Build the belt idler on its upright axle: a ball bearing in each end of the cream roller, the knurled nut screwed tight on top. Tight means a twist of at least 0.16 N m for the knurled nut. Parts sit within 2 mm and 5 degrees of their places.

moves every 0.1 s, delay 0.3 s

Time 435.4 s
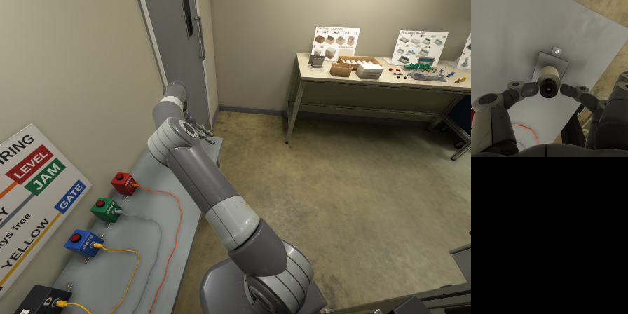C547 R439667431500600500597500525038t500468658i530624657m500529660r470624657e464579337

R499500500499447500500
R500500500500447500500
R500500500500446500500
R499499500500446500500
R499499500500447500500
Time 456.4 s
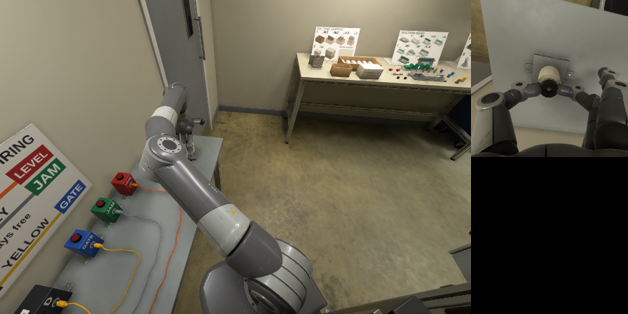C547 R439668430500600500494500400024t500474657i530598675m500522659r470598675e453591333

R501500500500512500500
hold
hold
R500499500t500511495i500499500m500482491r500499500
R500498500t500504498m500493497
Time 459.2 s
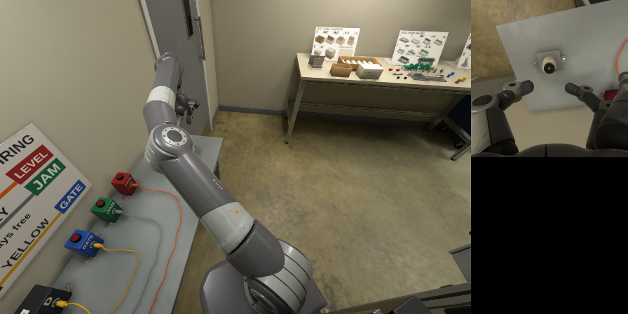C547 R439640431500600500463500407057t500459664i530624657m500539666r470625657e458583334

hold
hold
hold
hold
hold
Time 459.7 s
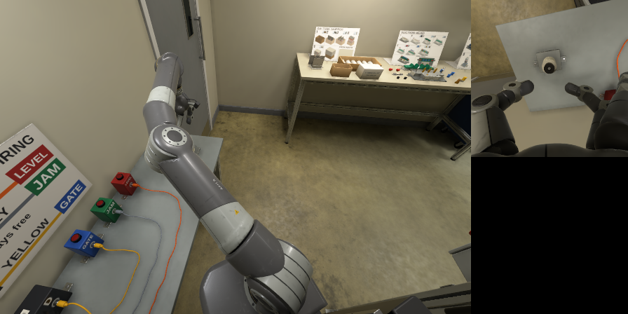C547 R439640431500600500463500407057t500459664i530625657m500539666r470625657e458584334

hold
hold
hold
hold
hold
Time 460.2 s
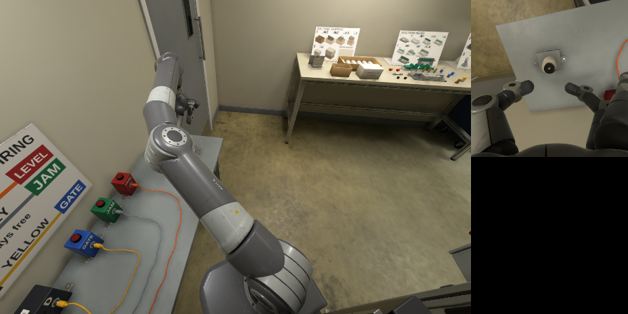C547 R439640431500600500463500407057t500459664i530625657m500539666r470625657e458584334

done
